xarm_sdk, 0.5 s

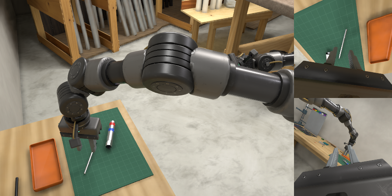R 442 255 195, -40 88 26, 72 12 68, 30. L 418 766 64, 8 -4 -100, 51 86 0, 36. Camera -138 801 668, 72 -32 -61, -40 -91 0
right.set_servo_cartesian([441.7, 254.6, 194.5, 69.1, -43.0, -140.9])
right.set_gripper_position(235)
left.set_servo_cartesian([418.4, 765.7, 63.7, 179.9, 4.9, 149.3])
left.set_gripper_position(276)

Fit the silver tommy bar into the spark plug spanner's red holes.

right.set_servo_cartesian([441.4, 255.0, 194.4, 69.2, -43.1, -141.0])
left.set_servo_cartesian([417.6, 764.5, 32.3, 179.9, 4.9, 149.4])
left.set_gripper_position(152)
